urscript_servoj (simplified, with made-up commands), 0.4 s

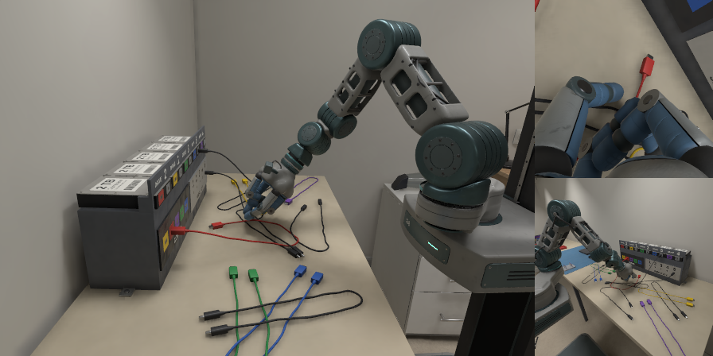R joints -44 107 38 114 -37 9 33, 545 -157 51, 64 6 -77, 10 -99 0, 8, tips 0 -14 158, -23 0 95, 0 13 157, 16 0 125. Torso joints 581. Base. Camera 574 665 434, -9 -94 -33, -100 8 3
servoj([-0.7741, 1.8735, 0.6700, 1.9896, -0.6515, 0.1485, 0.5823])
rq_move(242)
set_thumb([0.000, -0.014, 0.158])
set_index([-0.023, 0.000, 0.095])
set_middle([0.000, 0.013, 0.157])
set_ring([0.016, 0.000, 0.125])
set_torso([0.581])
set_base([0.000, 0.000, 0.0000])

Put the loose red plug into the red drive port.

servoj([-0.5971, 1.6563, 0.8485, 1.7136, -0.7275, 0.3278, 0.5193])
set_index([-0.024, 0.000, 0.098])
set_middle([0.000, 0.014, 0.158])
set_ring([0.020, 0.000, 0.120])
set_base([0.000, 0.000, -0.0003])
